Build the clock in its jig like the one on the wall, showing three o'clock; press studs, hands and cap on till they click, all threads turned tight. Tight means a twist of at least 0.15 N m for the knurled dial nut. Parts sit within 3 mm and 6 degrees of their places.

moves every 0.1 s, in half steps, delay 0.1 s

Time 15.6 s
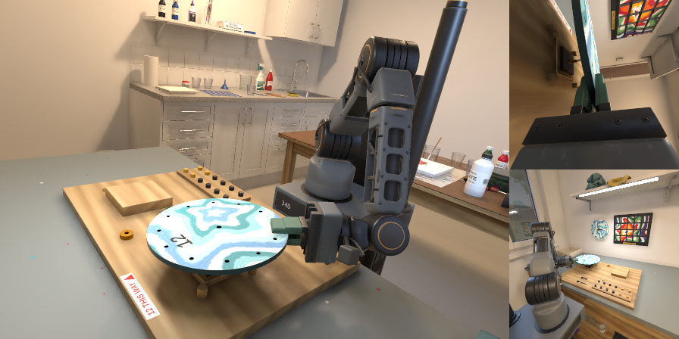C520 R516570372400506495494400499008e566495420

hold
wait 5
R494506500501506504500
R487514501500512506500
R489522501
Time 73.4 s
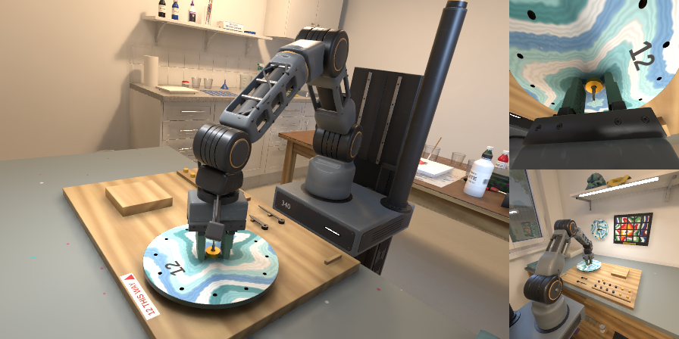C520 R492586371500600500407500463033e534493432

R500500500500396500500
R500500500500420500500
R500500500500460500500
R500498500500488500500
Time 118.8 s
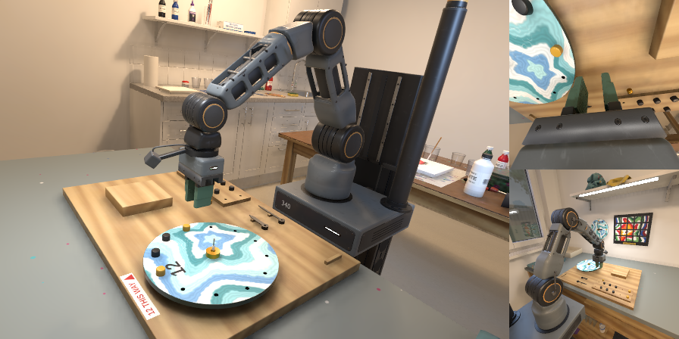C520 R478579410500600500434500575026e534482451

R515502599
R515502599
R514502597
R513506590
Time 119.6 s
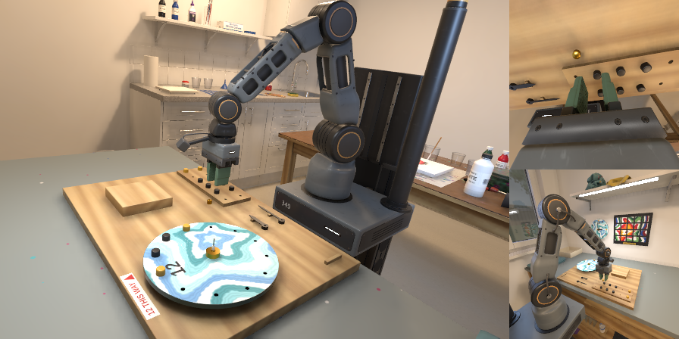C520 R484582446500600500434500575026e543474468

R499514504
R500508500
hold
hold
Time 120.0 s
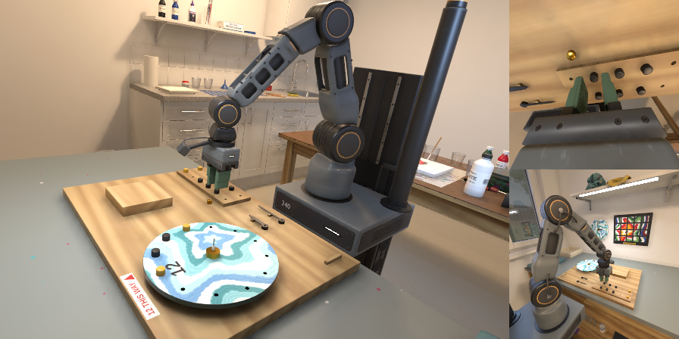C520 R484585447500600500434500575026e542475468

hold
R498510499
R498522499
R500524500
R500518500
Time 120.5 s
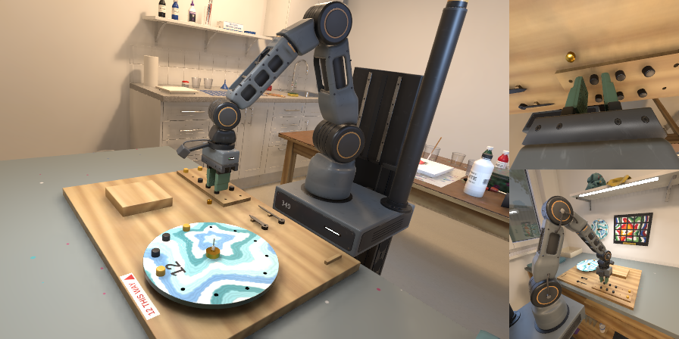C520 R484587447500600500434500575026e540476467

R500510500
hold
hold
R500500500500498500474
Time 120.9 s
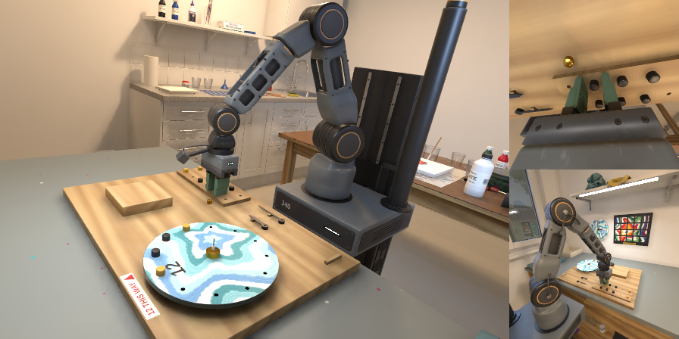C520 R484590447500600500434500575026e538476467

hold
hold
hold
hold
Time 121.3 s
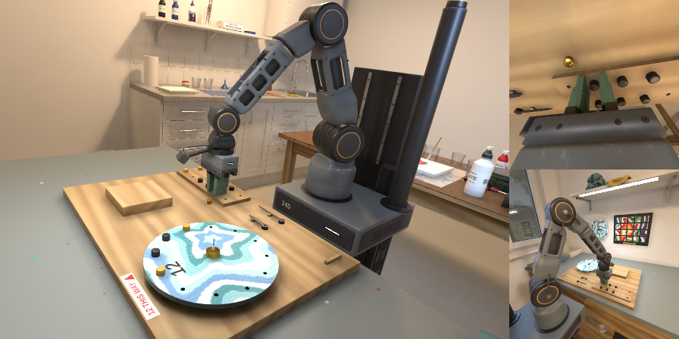C520 R484590447500600500433500574016e538476467

hold
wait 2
R502470494
R503442480
R506438448
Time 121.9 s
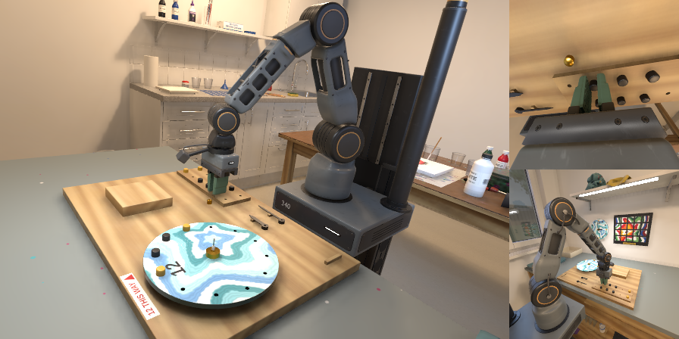C520 R484587446500600500433500574014e540476467

R506454417
R507474396
R508488392
R506496390
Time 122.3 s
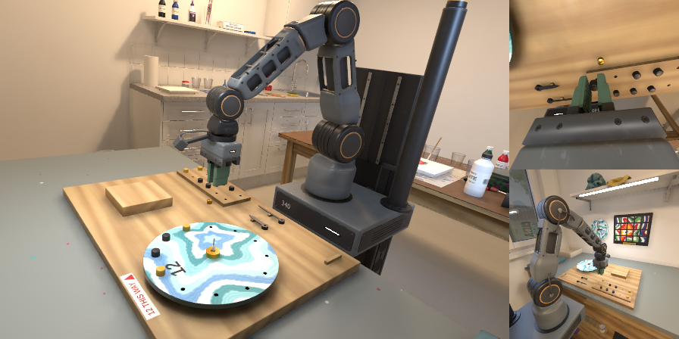C520 R485577431500600501433499574014e544475464

R506502390
R507506394
R507510405
R505516427
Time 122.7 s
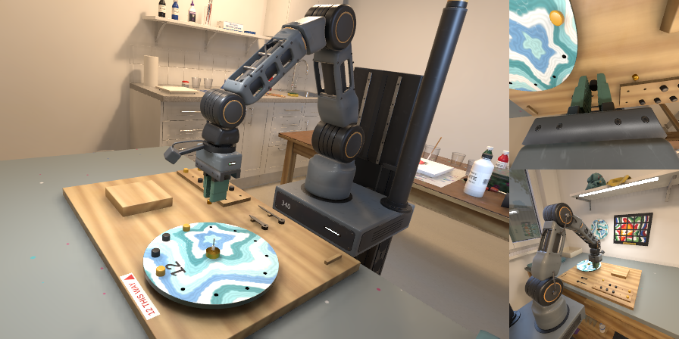C520 R487577407500600501433499574014e540479454

R502522453
R500520477
R500516494
R500508500
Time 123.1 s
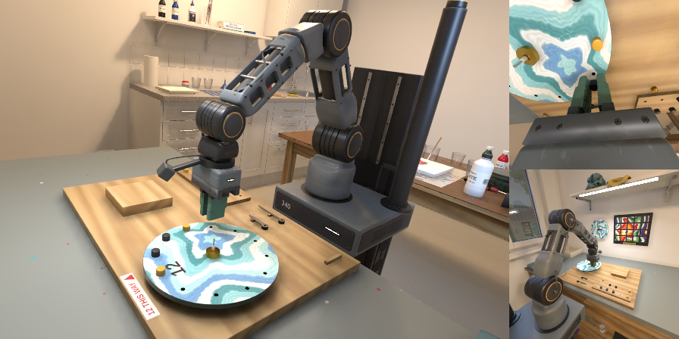C520 R487581396500600500433500574014e537483447

hold
hold
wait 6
R500510500
R498518499
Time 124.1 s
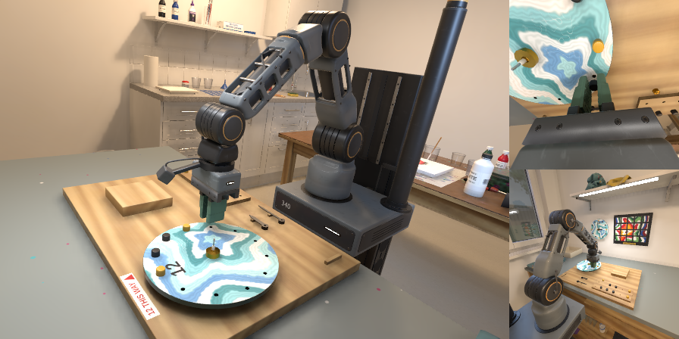C520 R487582396500600500433500574014e536483446

R498520499
R500514500
R501508496
R502506494
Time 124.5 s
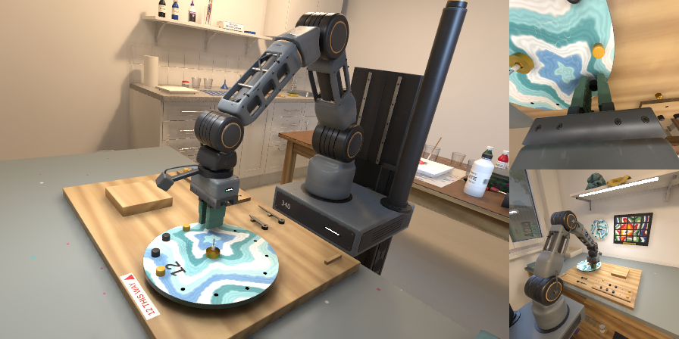C520 R487585396500600500433500574014e535484445

R502508494
R501512496
R501516496
R501520496
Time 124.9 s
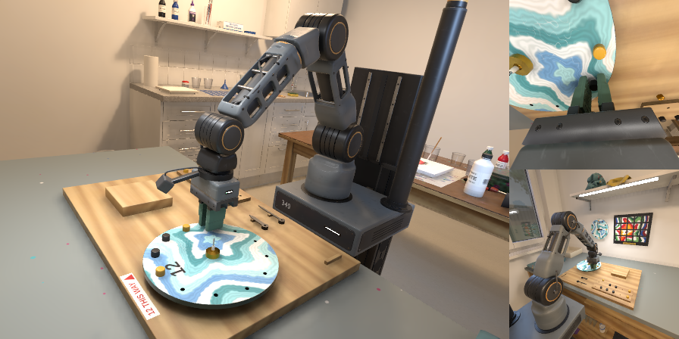C520 R487586395500600500433500574014e535485444

hold
R501516496
R501508498
R500502500
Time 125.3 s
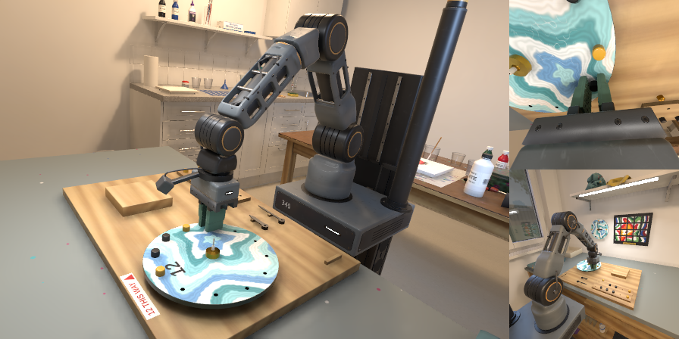C520 R487587396499600500433499574014e534485444

R499494502
R499488502
hold
hold
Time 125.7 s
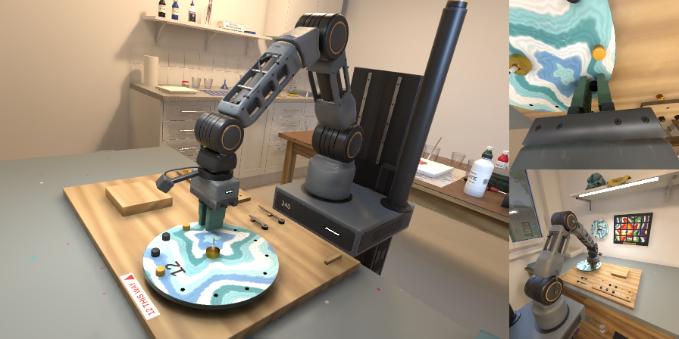C520 R487586396500600500433500574014e535484445

hold
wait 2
R500502500
R500506500498502499512
hold
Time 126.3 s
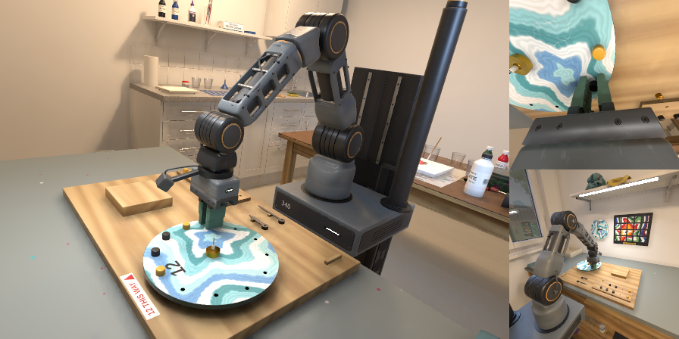C520 R487586396500600500433500574014e535484445

R500502500500500500500
hold
hold
hold
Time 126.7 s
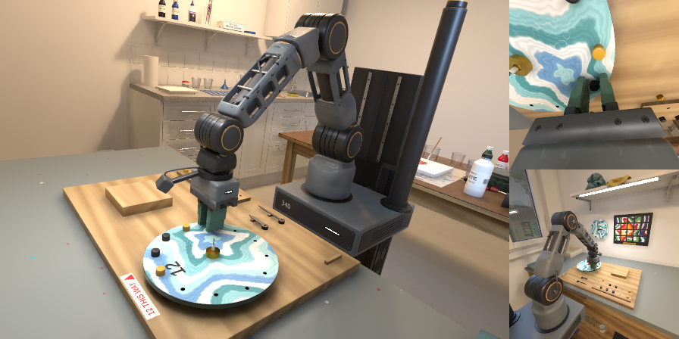C520 R487586396500600500433500575025e535485445

hold
hold
R503478513
R504462530
R506466562
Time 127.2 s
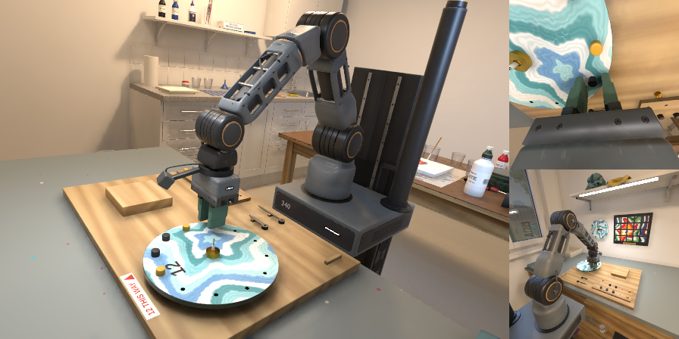C520 R488583398500600500433500575026e535484446

R508482587
R509492600
R510496602
R510500602
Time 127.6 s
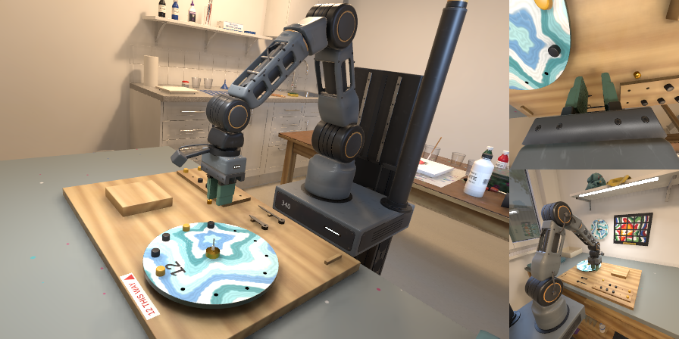C520 R489579416500600500433500575026e541477457

R510500602
R510502602
R510504602
R510506596
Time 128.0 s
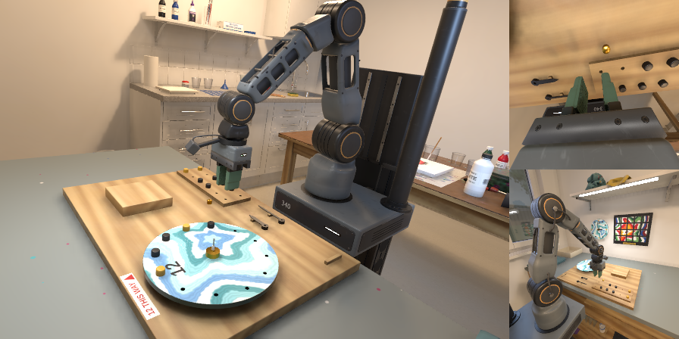C520 R492580438500600499433500575026e548473467

R509510585
R505516561
R502520538501502498500
R500518516
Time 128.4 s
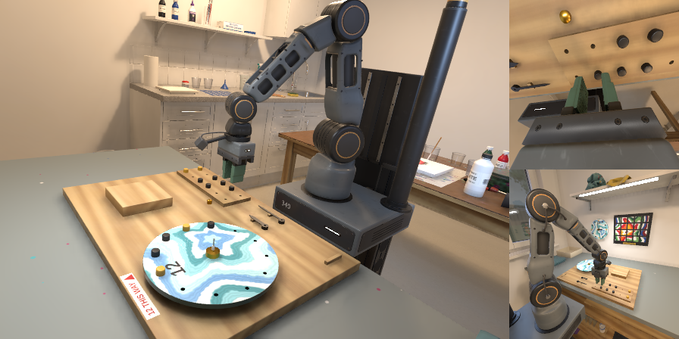C520 R494582454500600499434500575026e552472472

R499514504502500501500
R500508500
hold
hold
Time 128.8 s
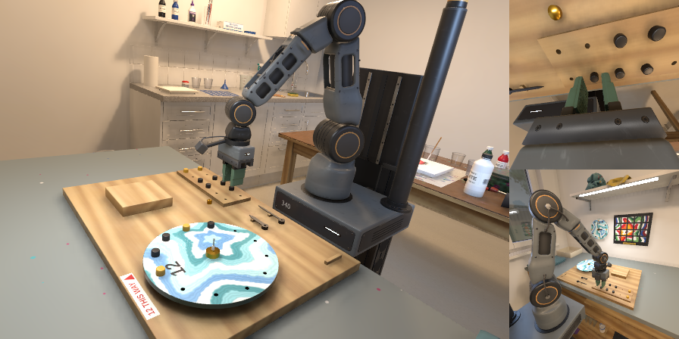C520 R494585455500600500434500575026e550472472

hold
R500512500
R500522500
R498524499
R498518499
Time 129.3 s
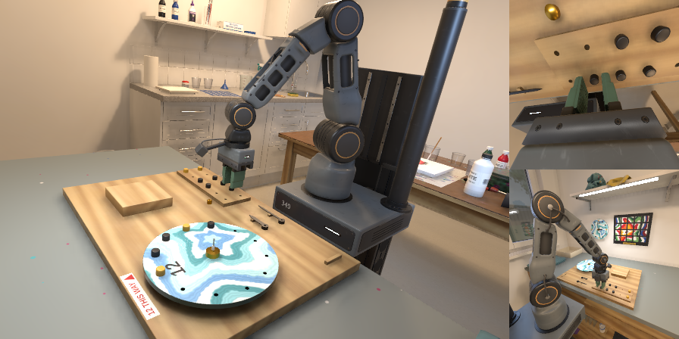C520 R494587455500600500434500575026e548473471

R500510500
hold
R500500500
R500500500500500500474
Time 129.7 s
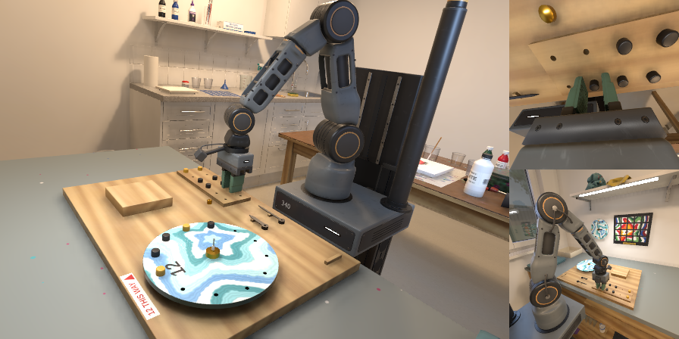C520 R494590455500600500434500575026e545473471

hold
R500500500
hold
hold
hold
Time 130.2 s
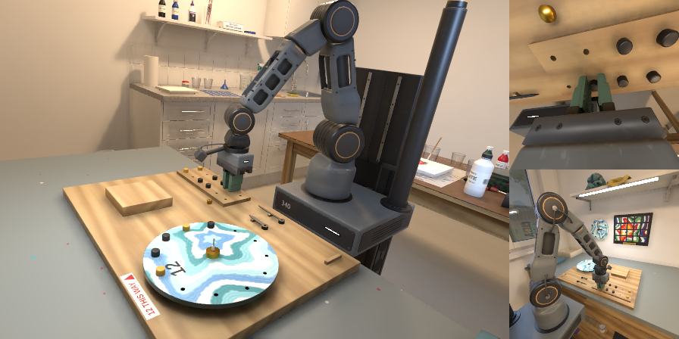C520 R494590455500600500434500575014e545474471

hold
hold
R502472494
R503444482
R506440452
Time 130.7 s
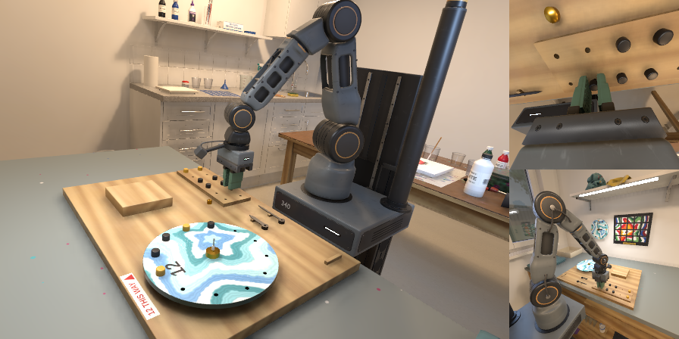C520 R494586454500600500434500575014e547473471

R509454420
R510472401
R513486396
R512496391
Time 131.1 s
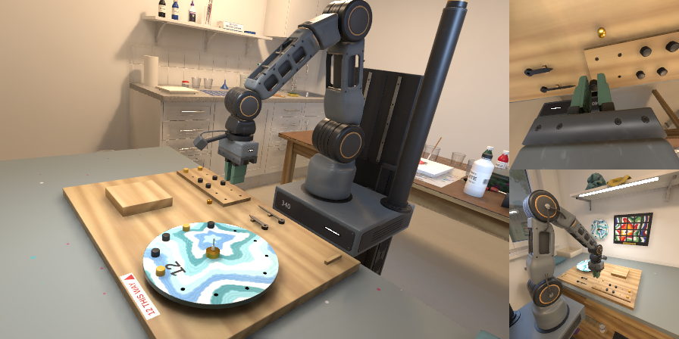C520 R496577437500600501434499575014e553472470

R512500391
R512502391
R512502393
R511506397
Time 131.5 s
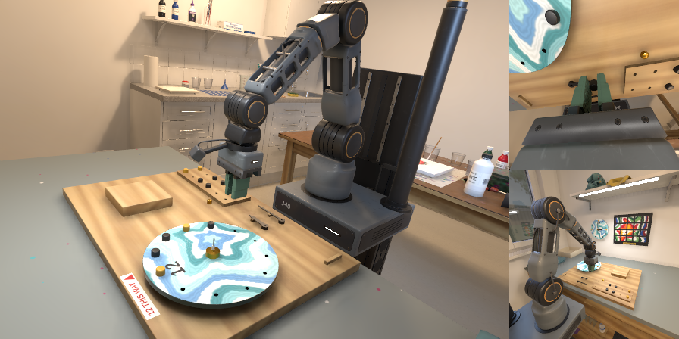C520 R498577414500600501434500575014e548474461

R511512406
R508518430
R505522456
R501520480
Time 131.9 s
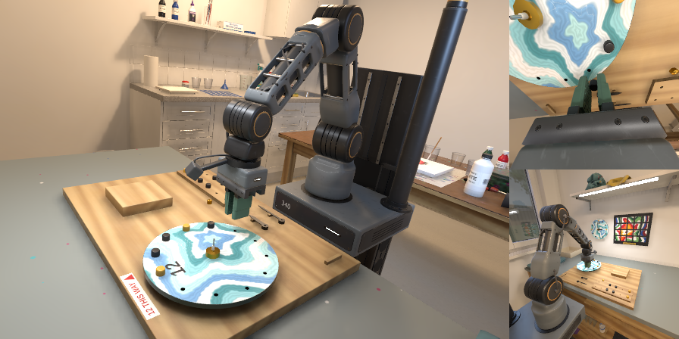C520 R500579396500600501434500575014e544478450

R500514494
R500508500
hold
hold
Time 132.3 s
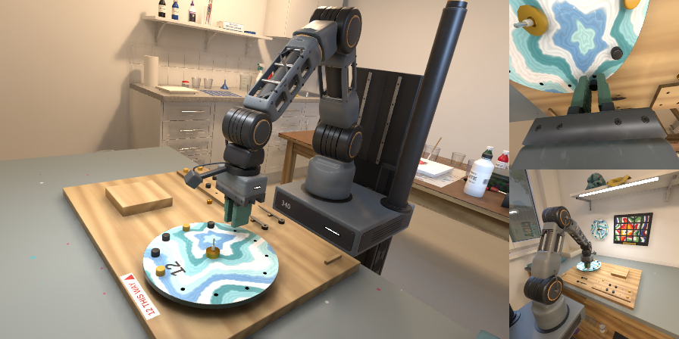C520 R500582395500600500434500575014e543480448

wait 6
R500508500
R500518500
R500520500
R498514499
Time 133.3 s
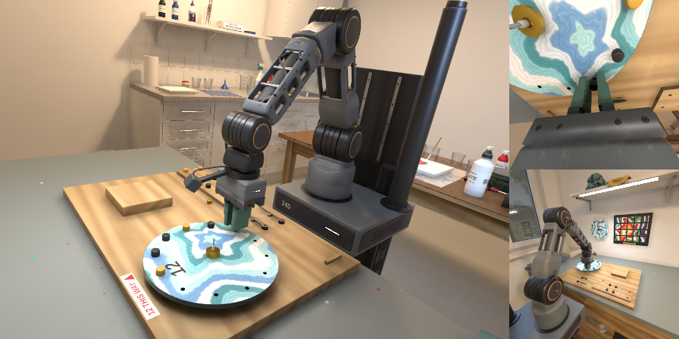C520 R500584395500600500434500575014e542480447

R499508498
R497506495
R497508495
R497512495
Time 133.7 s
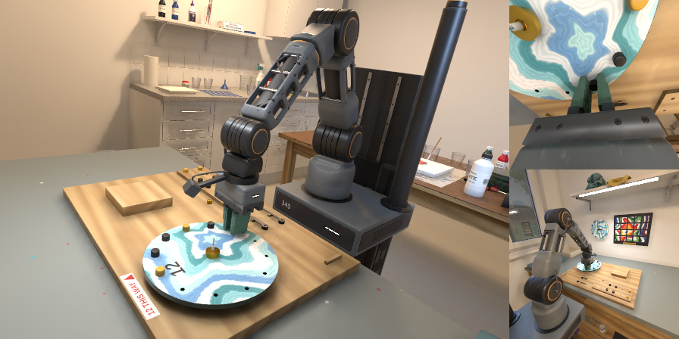C520 R500586395500600501434500575014e541481446

R499516496
R497518495
hold
hold
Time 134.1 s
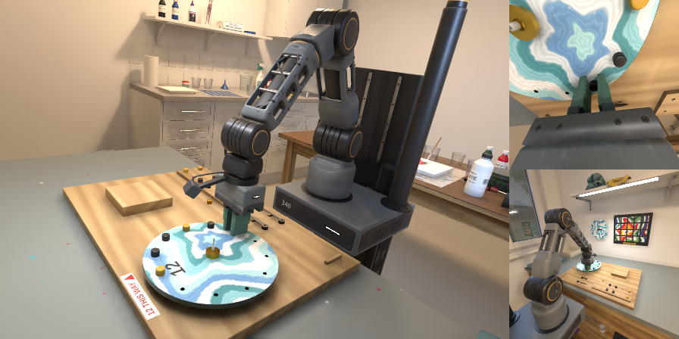C520 R500587395500600500434500575014e541482445

R499508498
R500500500
R499494502
R499488502
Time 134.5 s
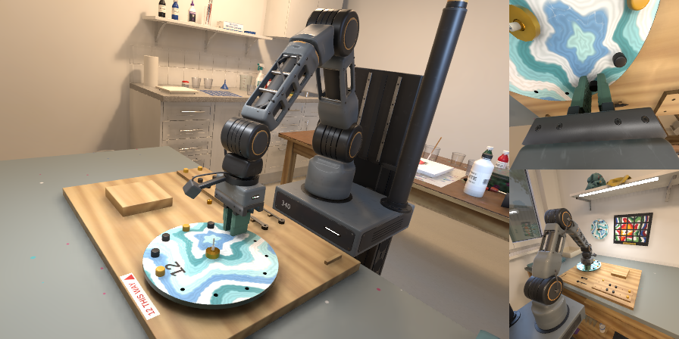C520 R500587395500600500434500575014e541482446

hold
hold
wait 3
R500502500
R500506500498500499512
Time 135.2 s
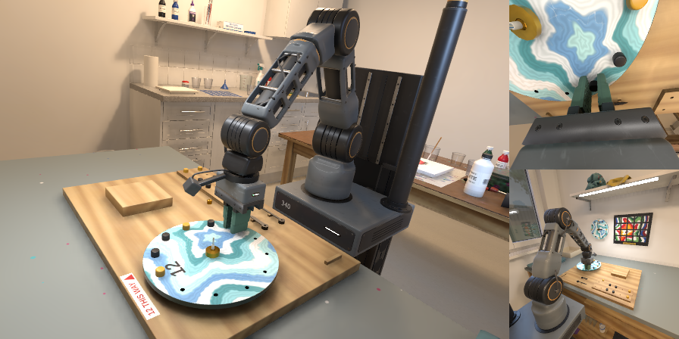C520 R500585395500600500434500575014e541481446

hold
hold
hold
hold
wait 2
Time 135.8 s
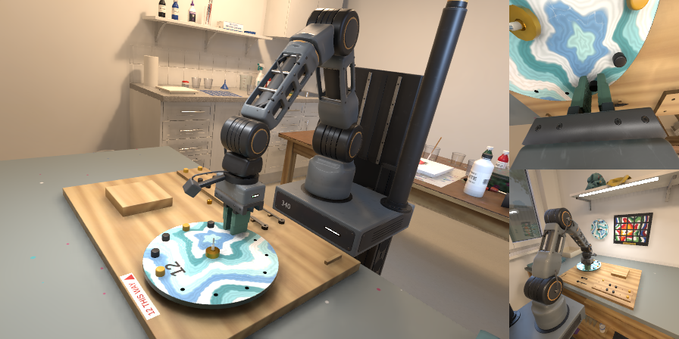C520 R500586395501600500434501575014e541481446

hold
hold
hold
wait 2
R495480511
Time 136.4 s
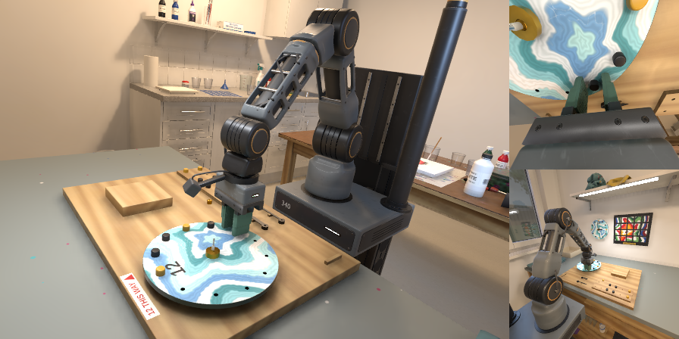C520 R500586395501600499434501575026e541481446

R487462527
R473464557
R459480578
R452492589
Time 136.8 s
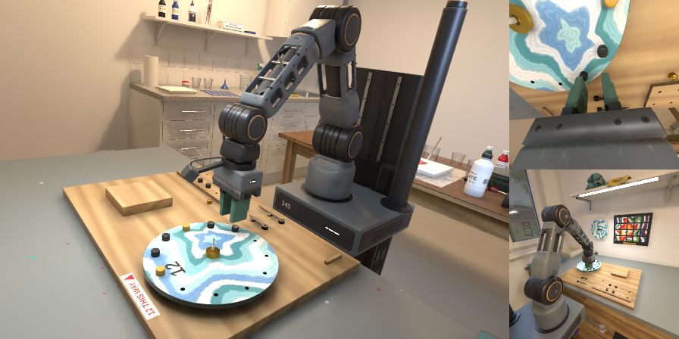C520 R497580401501600499434501575026e543478451

R451496592502498501500
R451500591
R451500591
R451500592
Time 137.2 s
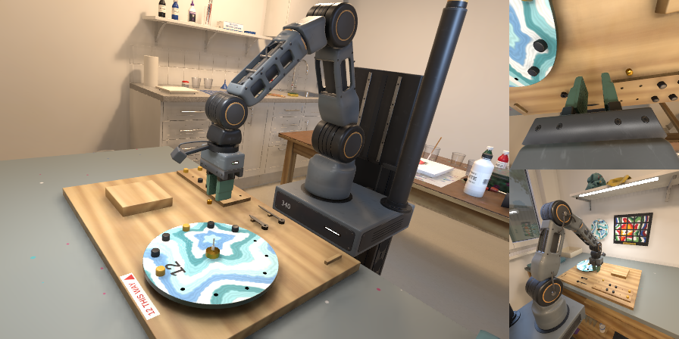C520 R487579420501600500433501574026e541476460

R451500592
R451502592
R449502592
R449500590
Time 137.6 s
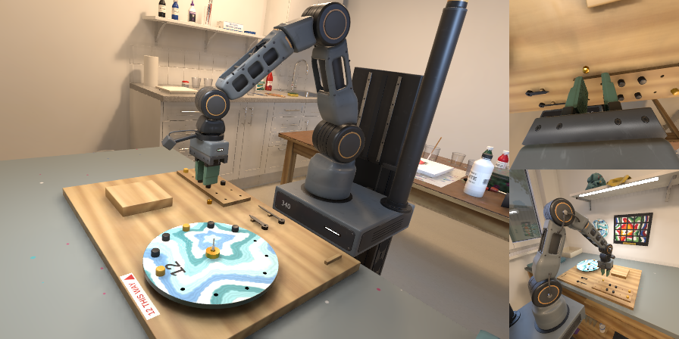C520 R476579441501600500433501574026e538476466

R451500592
R451502592
R452504589
R453506585
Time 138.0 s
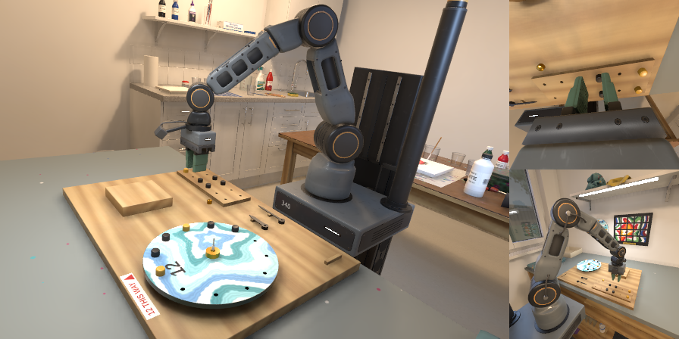C520 R466579460501600500433501574026e533478472

R457510578
R469516556
R481520532
R492518514
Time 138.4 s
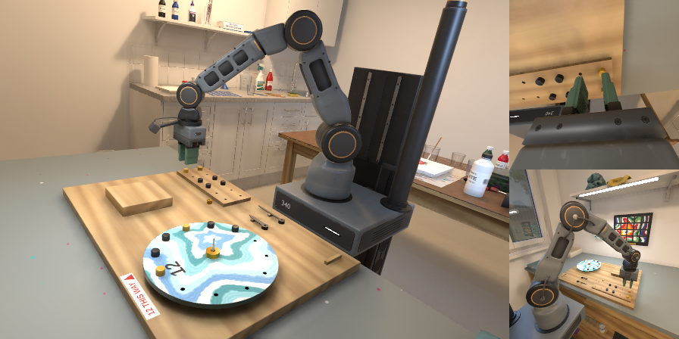C520 R458581476501600500433501574026e526481477

R497514503
hold
R500502500
R500500500
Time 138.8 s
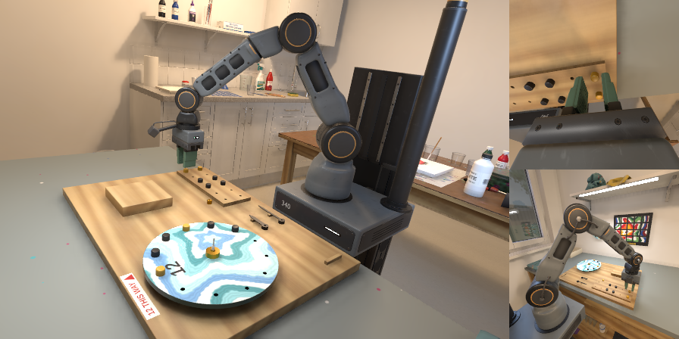C520 R457584478501600500433500574026e524482477

hold
R500502500
R499512502
R499522502499500502500
R499524502
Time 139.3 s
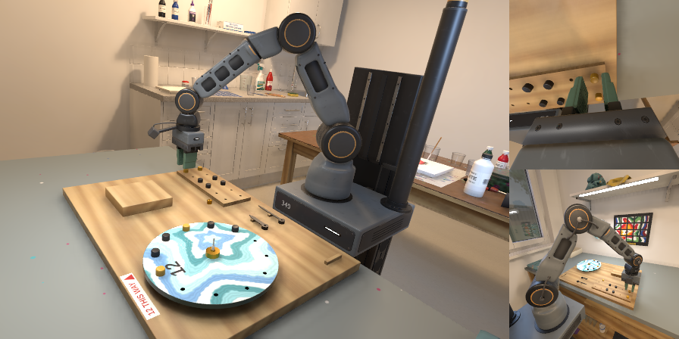C520 R456586478500600500433500574026e524483477

R500518500
R500510500
hold
hold
